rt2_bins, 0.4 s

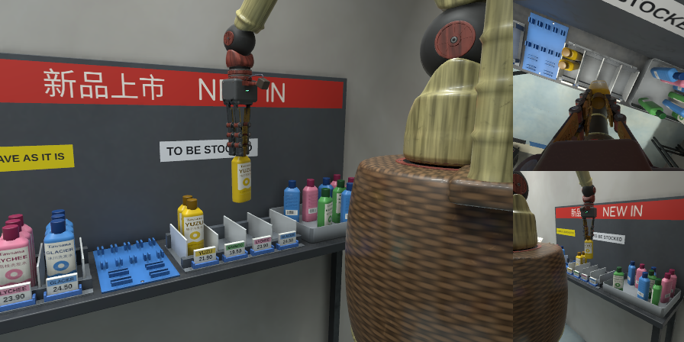R 547 -59 284, 0 -1 -100, -4 -100 1, 25. Base. Camera -35 662 368, 58 -80 -16, -81 -59 0

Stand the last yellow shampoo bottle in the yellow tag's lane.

0 148 203 124 127 128 72 218 128 128 128
